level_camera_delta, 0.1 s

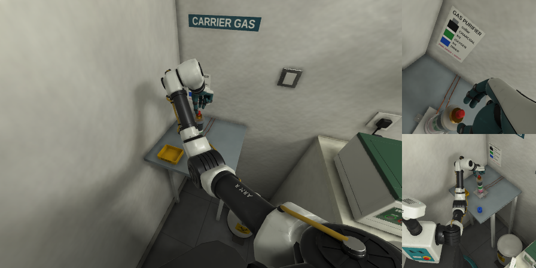R -3 371 591, -1 100 0, 41 1 91, 36, tips 15 21 124, 24 71 125, 6 71 125, -10 40 66, -21 39 60. Base. Head -25 40. Camera 618, 1 67 74, 100 -1 0

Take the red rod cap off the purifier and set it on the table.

R496504503500501499495t500503499i500499499m500499499r500500499l501500500 B500500500 E501500
